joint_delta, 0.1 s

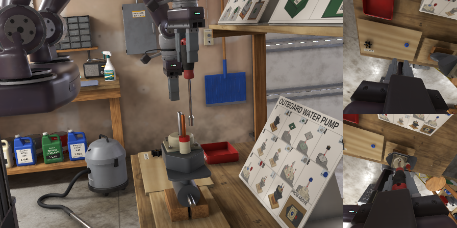R joints -14 14 22 92 0 53 -12, 442 -94 434, -1 -1 -100, 44 -90 0, 32. L joints -1 30 24 101 0 25 1, 437 184 284, 0 0 -100, 1 -100 0, 19. Torso joints 991. Base. Camera 267 -1110 533, 12 97 -23, 99 -14 -7

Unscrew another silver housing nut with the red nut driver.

R523491504510503496776490 B500500500
